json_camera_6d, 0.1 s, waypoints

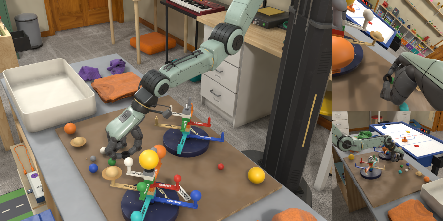R -135 149 1126, -2 86 52, -87 24 -43, 11, tips 23 35 129, 24 76 130, 8 54 77, -14 51 69. Base. Camera 1543, 0 -85 -53
{"arm": {"position": [-0.135, 0.149, 1.126], "rotation": [0.495, 0.460, -0.737, -0.869, 0.239, -0.434], "gripper": 0.011, "thumb": [0.023, 0.035, 0.129], "index": [0.024, 0.076, 0.130], "middle": [0.008, 0.054, 0.077], "ring": [-0.014, 0.051, 0.069]}, "base": [0.000, 0.000, 0.000]}

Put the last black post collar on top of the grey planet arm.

{"arm": {"position": [-0.105, 0.113, 1.127], "rotation": [0.424, 0.477, -0.770, -0.905, 0.204, -0.373], "gripper": 0.000, "thumb": [0.023, 0.037, 0.128], "index": [0.024, 0.071, 0.129], "middle": [0.008, 0.053, 0.078], "ring": [-0.014, 0.051, 0.069]}, "base": [0.000, 0.000, -0.001]}
